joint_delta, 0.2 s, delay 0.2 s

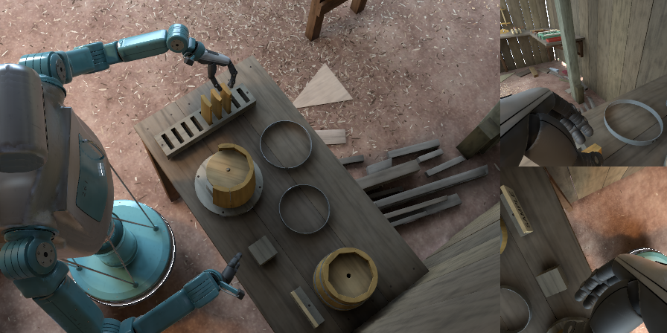R joints 29 40 -21 104 60 -86 156, 505 -230 231, 55 72 -42, -26 -33 -91, 29, tips 15 24 124, 21 69 125, 4 69 125. L joints 10 38 5 95 57 -59 28, 507 360 190, 17 -58 -80, -95 -32 4, 23, tips 16 -28 124, 21 -65 125, 5 -65 125. Torso joints 427. Base. Camera 498 -487 1683, 4 35 -94, 100 -8 2

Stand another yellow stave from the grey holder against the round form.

R501500500500500499500501t500500501i500500500m500500500 L458448539513420544599501i500500500m500500500
